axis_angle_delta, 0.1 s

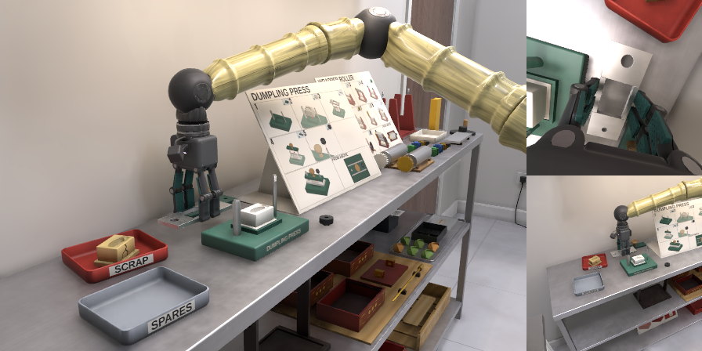R 793 -107 52, 0 0 -100, 93 -38 0, 57. Camera 420 768 373, 25 -93 -26, -97 -26 -1

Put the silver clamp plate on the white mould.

position: -2.4 0.3 4.1; rotation: -0.30 0.95 0.04 0.2; gripper: 4.8
